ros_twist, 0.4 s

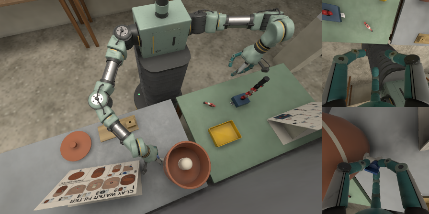R 659 -220 97, 21 31 -93, -80 -48 -35, 23, tips 0 -23 146, 15 6 146, -15 11 147. L 385 292 374, -4 -25 -97, 66 -74 16, 52, tips 0 34 147, 29 -17 147, -29 -17 146. Base. Camera 721 -236 1008, -36 14 -92, 30 95 3

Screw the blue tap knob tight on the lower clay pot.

right_twist: {linear: {x: 0.001, y: -0.001, z: -0.001}, angular: {x: 0.46, y: 0.67, z: -2.00}}
right_gripper: {position: 0.006}
right_thumb: {thumb_x: 0.000, thumb_y: -0.003, thumb_z: 0.001}
right_index: {index_x: -0.005, index_y: 0.003, index_z: -0.002}
right_middle: {middle_x: 0.002, middle_y: -0.008, middle_z: -0.003}
left_twist: {linear: {x: 0.000, y: 0.000, z: 0.000}, angular: {x: 0.00, y: 0.00, z: 0.00}}
left_gripper: {position: 0.052}
left_thumb: {thumb_x: 0.000, thumb_y: 0.000, thumb_z: 0.000}
left_index: {index_x: 0.000, index_y: 0.000, index_z: 0.000}
left_middle: {middle_x: 0.000, middle_y: 0.000, middle_z: 0.000}
cmd_vel: {linear: {x: 0.000, y: 0.000}, angular: {z: 0.000}}
